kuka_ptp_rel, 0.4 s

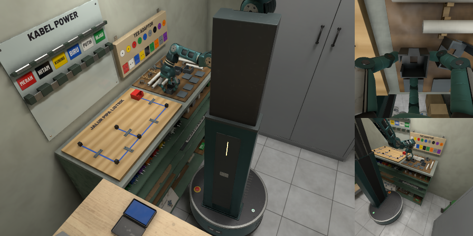R joints -73 27 62 38 -79 103, 157 470 892, 1 0 -100, 82 -57 1, 58, tips 0 -39 152, 34 19 152, -30 17 151. Torso joints 813. Base. Camera -949 -163 1823, 64 35 -68, 42 -90 -6

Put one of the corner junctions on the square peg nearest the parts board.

PTP_REL {A1 -3.56, A2 -4.05, A3 15.74, A4 -1.60, A5 -7.20, A6 9.76}
GRIP(43.5)
